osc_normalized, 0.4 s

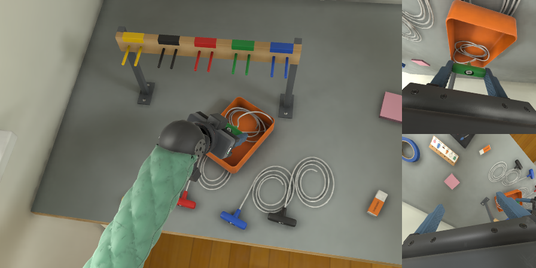R 595 -370 376, 0 0 -100, 0 100 0, 110. L 822 -108 105, 10 -66 -75, 99 16 -1, 64. Camera 483 170 958, 39 -23 -89, -65 -75 -9

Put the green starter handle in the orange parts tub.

[-0.001, -0.001, -0.001, 0.000, 0.000, 0.000, -1.00, 0.014, 0.021, -0.046, -0.050, -0.013, -0.021, 0.02]
